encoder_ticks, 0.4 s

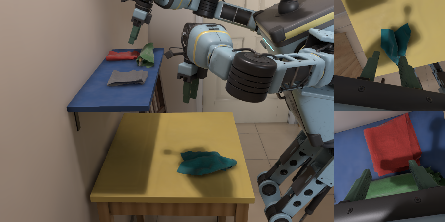R joints 130 14 -80 59 -99 93 -136, 671 -112 411, 38 2 -93, 0 -100 -2, 73. L joints 125 47 -88 119 96 -94 42, 443 192 281, 11 1 -99, -50 -87 -6, 37. Torso joints 429. Base. Camera 435 1187 715, 8 -90 -44, -100 -6 -5
3526,2212,1138,2717,922,3107,501,73,3475,2579,1052,3401,3136,979,2531,37,429,0,0,2048

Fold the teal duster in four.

3527,2224,1140,2748,928,3119,525,70,3474,2580,1052,3402,3135,980,2526,37,429,0,0,2048
